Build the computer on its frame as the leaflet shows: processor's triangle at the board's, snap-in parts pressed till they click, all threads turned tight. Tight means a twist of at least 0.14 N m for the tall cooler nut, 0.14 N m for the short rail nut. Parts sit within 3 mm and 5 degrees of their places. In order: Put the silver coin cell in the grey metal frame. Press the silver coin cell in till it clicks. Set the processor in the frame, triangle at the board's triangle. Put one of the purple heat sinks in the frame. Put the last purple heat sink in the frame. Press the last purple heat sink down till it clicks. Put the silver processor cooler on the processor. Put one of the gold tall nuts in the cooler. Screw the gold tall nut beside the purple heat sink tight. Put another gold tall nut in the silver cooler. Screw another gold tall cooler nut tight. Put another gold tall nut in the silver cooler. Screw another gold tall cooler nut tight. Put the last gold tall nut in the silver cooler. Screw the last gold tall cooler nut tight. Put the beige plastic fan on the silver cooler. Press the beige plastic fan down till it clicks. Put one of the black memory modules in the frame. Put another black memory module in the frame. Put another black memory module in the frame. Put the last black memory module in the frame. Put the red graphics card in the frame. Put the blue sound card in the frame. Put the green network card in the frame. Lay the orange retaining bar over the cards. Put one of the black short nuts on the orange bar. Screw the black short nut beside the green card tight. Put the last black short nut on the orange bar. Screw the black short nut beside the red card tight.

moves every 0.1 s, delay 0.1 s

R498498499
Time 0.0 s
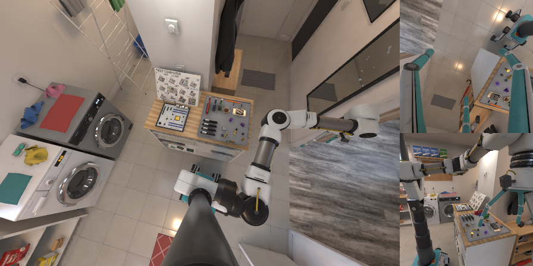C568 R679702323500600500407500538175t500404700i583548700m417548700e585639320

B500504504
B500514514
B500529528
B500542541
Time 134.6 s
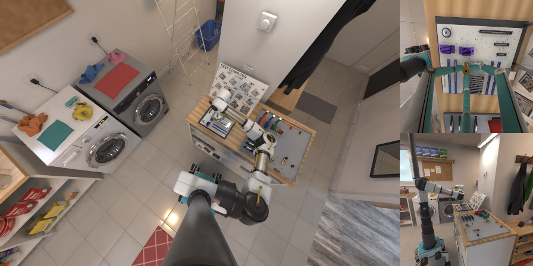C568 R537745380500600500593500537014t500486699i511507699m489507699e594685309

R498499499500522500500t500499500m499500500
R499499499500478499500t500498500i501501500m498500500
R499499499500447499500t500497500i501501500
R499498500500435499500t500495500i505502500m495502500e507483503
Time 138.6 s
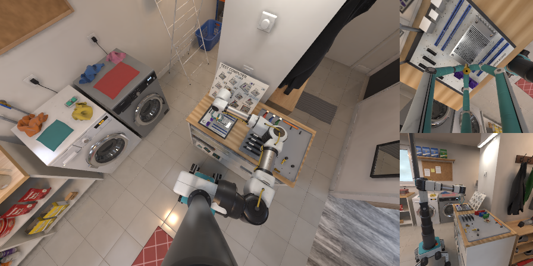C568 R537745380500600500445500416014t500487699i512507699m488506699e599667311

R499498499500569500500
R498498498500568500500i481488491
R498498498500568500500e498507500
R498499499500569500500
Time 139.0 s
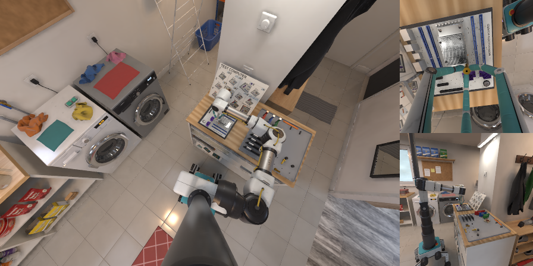C568 R537745380500600500401500484013t500487699i512507699m488506699e598670311

R498498499500569500500
R498498499500569500500
R498499499500569500500e497508500
R498499499500569500500
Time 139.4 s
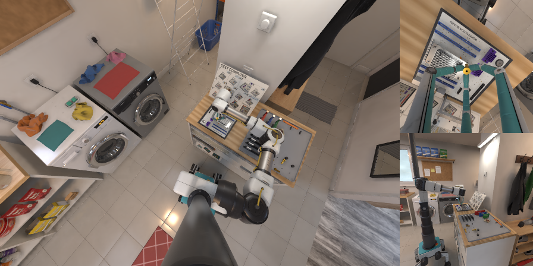C568 R537745380500600500422500563013t500487699i512507699m488506699e598673310

R498498499500568500500
R498498500500568500500
R498499500500569500500
R498498500501569500500
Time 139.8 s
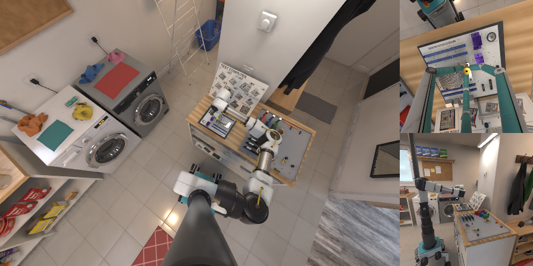C568 R537745380500600500493500600013t500487699i512507699m489506699e596677310

R498499500501569500500e497512498
R499498500501569500500
R499499500500569500500m519492492
R499499500500569500500t500512496i486491494m514494495
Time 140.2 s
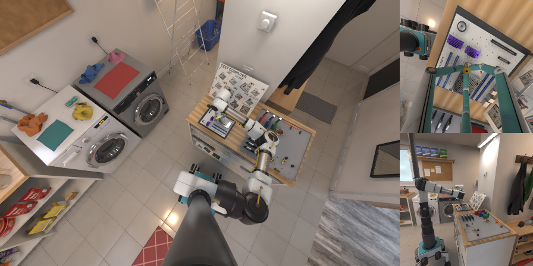C568 R537745380500600500570500572013t500487699i512507699m488506699e595681310

R499499500500569500500t500504499i495497499m505497499e494514497
R499498500501561500500t500499500i500501500m499500500
R499499500501522499500t500499500i501501500m499500500
R499499499500478499500t500499499i501501499m499500499
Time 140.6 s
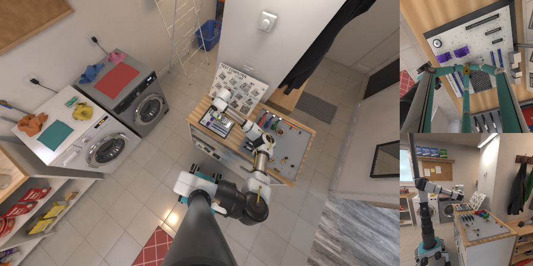C568 R537745380500600500600500503017t500485700i513507700m487507700e593687309

R499499499500446499500t500498500i502501500m498500500
R499499499500435500500t500494500i504503500m495502500e508483503
R499499499500432500500t500494500i504503500m495503500
R500499500500432500500i503502500m497503500
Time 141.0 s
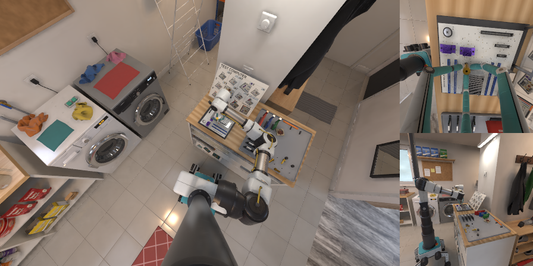C568 R537745380500600500582500558025t500480700i516510699m483508700e594684309

R499499499499431500500t500499500
R498499500499431500500
R498499499500431500500e503487503
R499499499500431500500
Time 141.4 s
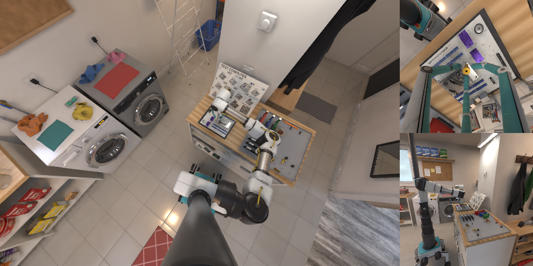C568 R537745380500600500512500599030t500478699i518511699m481511699e596679310

R499499499500431500500
R499499499500431499500e503487502
R499499500500432499500
R499499499500432500500
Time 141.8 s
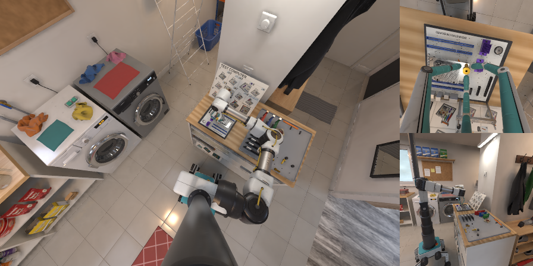C568 R537745380500600500434500576030t500478699i518511699m481511699e597675310

R499498499500431500500
R498499499500431500500
R498499499500431499500e501489502
R499499500500431499500
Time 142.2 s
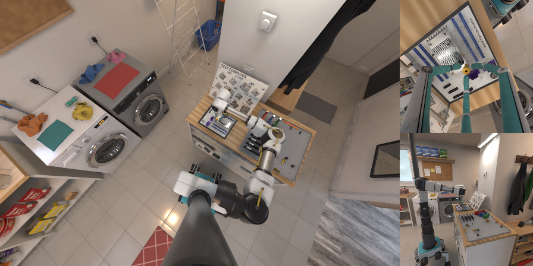C568 R537745380500600500400500502030t500478699i518511699m481511699e598671311

R499498500500431500500
R499499499499431500500
R499499499500432500500e501491501
R498499499500431499500
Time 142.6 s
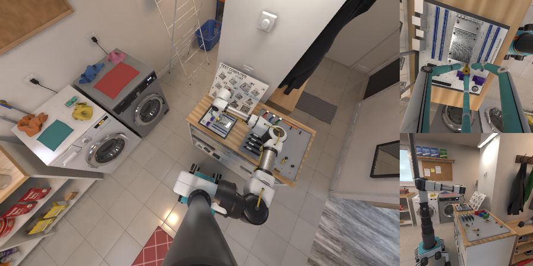C568 R537745380500600500431500427030t500478699i518511699m481511699e598668311

R498499499500431499500
R499499499500431500500t500503500i498499500m502499500
R499499500500432500500t500505500i496498500m504498500
R499499500500435500500t500505500i496498500m504498500e501494500
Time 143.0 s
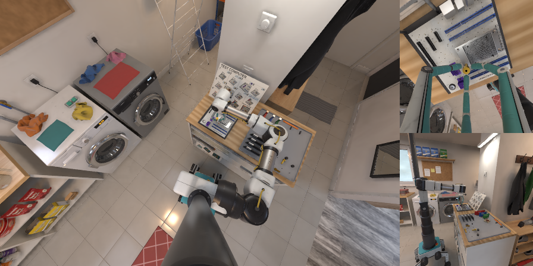C568 R537745380500600500507500400027t500480699i517510699m483510699e598665312

R499499499500454500500t500505500i496497500m504498500
Rt500505500i496497500m504497500
R499499499t500505500i496497500m504497500
Rt500500499i501500500m501500500
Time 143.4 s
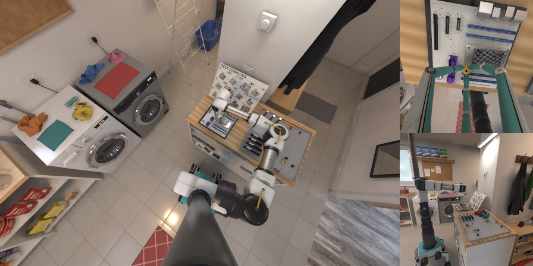C568 R537745380500600500555500416017t500486700i513508700m487507700e599664312

Rt500506497i493496497m507496497
R498499499500503500500t500512496i485491494m514492494
R499499500500517500500
R499498499500534500500i487492495
R499498499500547500500
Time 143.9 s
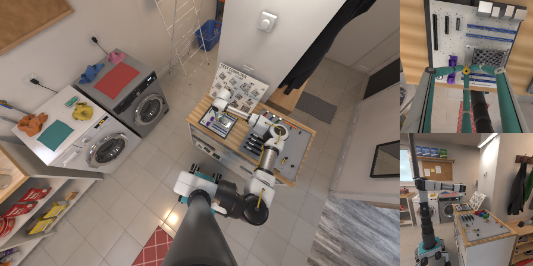C568 R537745380500600500550500413014t500487699i512507699m489507699e598664312

R499499499500552500500e500503500
R499499499500552500500m511491495
R499499499500552499500
R499499499500552499500
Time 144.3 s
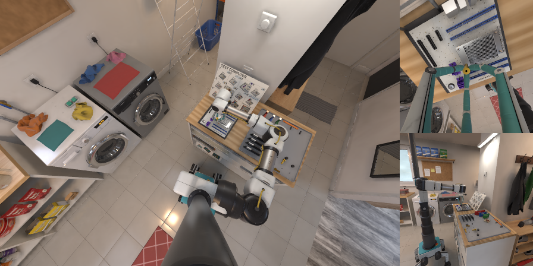C568 R537745380500600500493500400014t500487699i512507699m489507699e599665312

R499499500500553500500
R499498499500553500500
R499498499500553500500e500505499
R499499499500552500500
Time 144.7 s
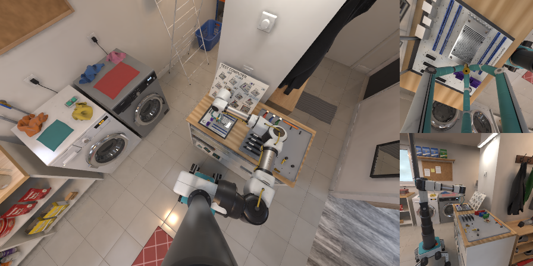C568 R537745380500600500435500424014t500487699i512507699m489507699e598668311

R499499499500552500500
R499499499500552500500
R499498499500553500500
R499499499500553500500e498505500
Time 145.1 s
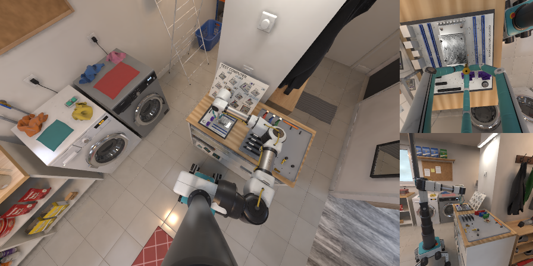C568 R537745380500600500403500477014t500487699i512507699m489507699e598670311

R499499499500553500500
R499498499500552500500
R498499499500552500500i488491495m511490495
R499499499500553500500
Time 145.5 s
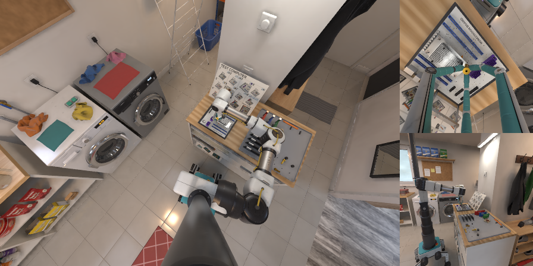C568 R537745380500600500408500540014t500487699i512507699m489507699e598672311

R499499499500553500500e498507500
R499498499500553500500
R499498499500552499500
R498499499500552500500
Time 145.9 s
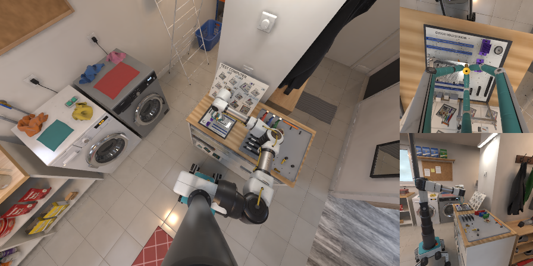C568 R537745380500600500450500587014t500487699i512507699m489507699e597675310

R498499499500552500500
R499499499501553500500e498508499
R498499499500553500500t500511496i486491494m512489494
R498499499500553500500i487492495m511489495
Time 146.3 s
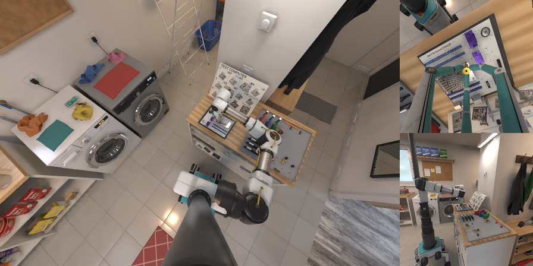C568 R537745380500600500511500599014t500487699i512507699m489507699e596678310

R498499499500552500500
R499498499500552500500i487490494
R498498499500552500500t500510497i488491495
R499498499500553500500t500511496i487490494e496510498
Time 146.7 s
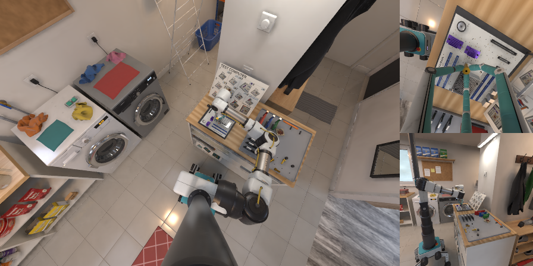C568 R537745380500600500568500573014t500487699i512507699m489507699e595682309

R498499499500553499500t500509497i489493496m510491496
R498499499501553499500t500503499i496498499m503497499
R498499499501546499500t500499500i500501500m499500500
R499499499500511500500t500499500i501501500m499501500e500501500
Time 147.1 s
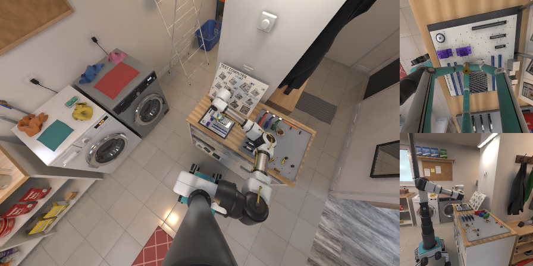C568 R537745380500600500598500518015t500486699i512507699m488507699e593686309

R499499500500472500500t500498500i501501500m498500500
R499498500500444500500t500498500i502501500m498500500
R499499499500434500500t500495500i505502500m495502500
R499499499500432500500t500495500e507483503
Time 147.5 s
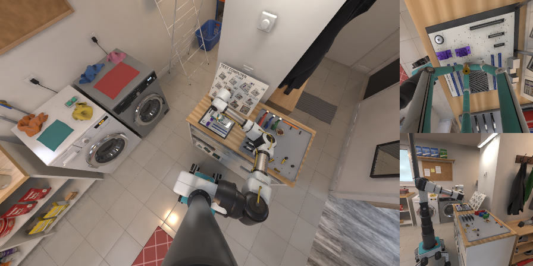C568 R537745380500600500595500530020t500484699i514509700m486508700e594685309

R499499499500432500500m497502500
R499499500500432500500
R499499499500431500500
R499499500500431499500
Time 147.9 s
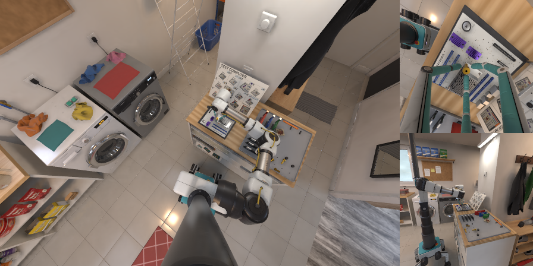C568 R537745380500600500542500591029t500479699i518511700m482511700e596680310

R499498499500431499500e503485503
R498499499500431499500
R499498500500431500500
R498499499499431500500
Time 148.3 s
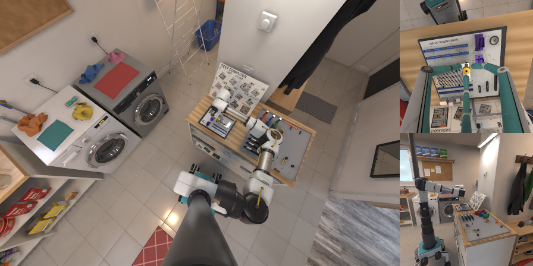C568 R537745380501600501461500592029t500479699i518511700m482511700e597675310

R499499499499432500500
R499499499500432500500e502488502
R499499499500431500500
R499499500500431499500
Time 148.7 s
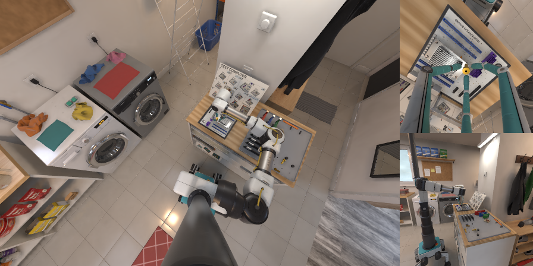C568 R537745380500600500406500533029t500479699i518511700m482511700e598672311

R498499500500431499500
R498499499500431499500
R499498499500431500500
R499498499500431500500e501492501
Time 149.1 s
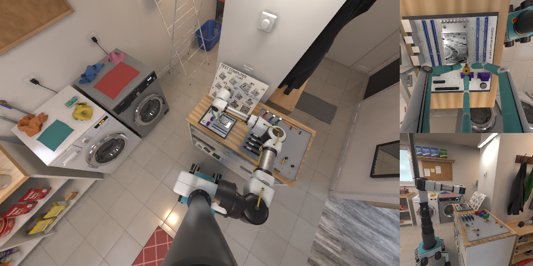C568 R537745380501600500412500452029t500479699i518511700m482511700e598669311

R499499500500431500500
R499500500500432500500
R499499499500432500500t500502500i497498500m503498500e501492501
R499499499500431500500t500504500i495497500m505497500
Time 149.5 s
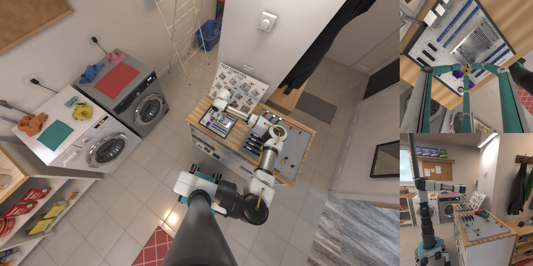C568 R537745380500600500476500403029t500479699i518511700m482511700e598666312

R499498499500435499500t500504500i495497500
R498499499500454499500t500504500i495497500m505497500
Rt500504500i495497500m505497500
R499499499500492500500t500504501i499499500m501500500
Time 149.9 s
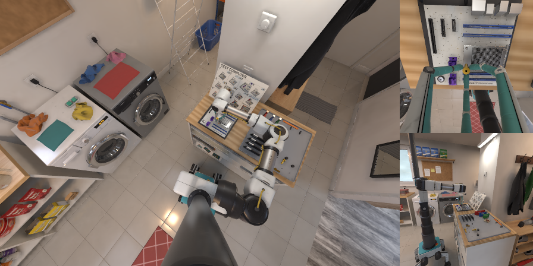C568 R537745380501600500549500413018t500484699i513507700m487507700e598664312

Rt500502499i495497498m504498498
Rt500507497i488493495m512494495
Rt500513495i481489492m519490492
R499499500500504500500t500514495i480488491m521489492
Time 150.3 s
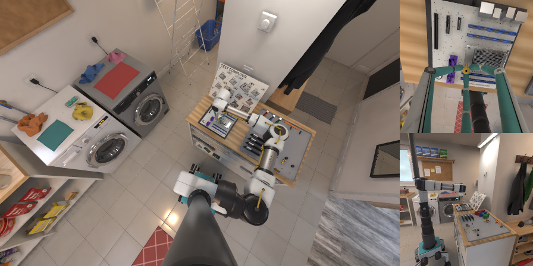C568 R537745380500600500555500417015t500485699i512507700m488506699e598664312

R499499500500518500500t500514495m520490492
R499499500500535500500i480488491e500500500
R499499500500547500500t500509497i485492494m514494495
R499499500501550500500
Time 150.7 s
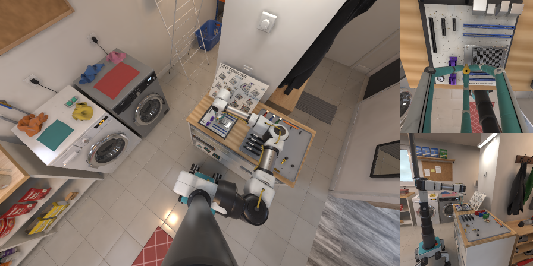C568 R537745380500600500539500408013t500486699i512507700m489506699e598664312

R499499500501541500500
R499499499500529500500i485491494
R499499499500521500500
R499499499500518500500
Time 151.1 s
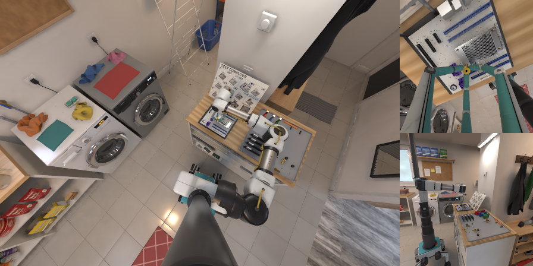C568 R537745380500600500489500401014t500486699i512507700m489506699e599665312

R499499499500517500500
R499499499500519500500
R499499500500529500500
R499499499500539500500i483492493m515492494
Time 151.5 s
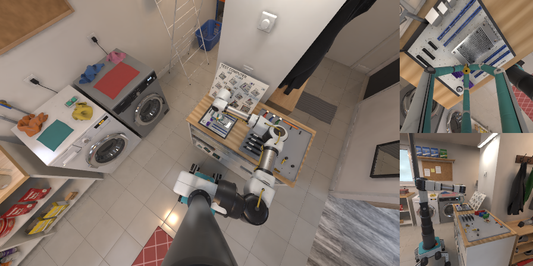C568 R537745380500600500468500405014t500486699i512506700m489506699e599666312

R499499499500537500500
R499499499500529500500t500510496e500499500
R499499499500521499500i482492493
R499499499500518499500
